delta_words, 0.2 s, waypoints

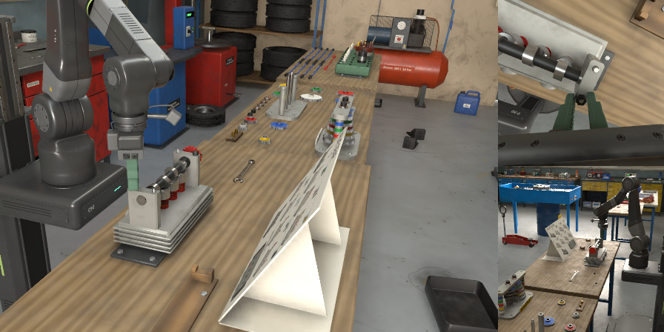R -220 422 866, 0 100 0, 20 0 -98, 17. Base. Camera 1400, 2 40 92, 100 -5 0

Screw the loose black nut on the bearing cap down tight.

R right 0 ccw 1 open 9 B500500500
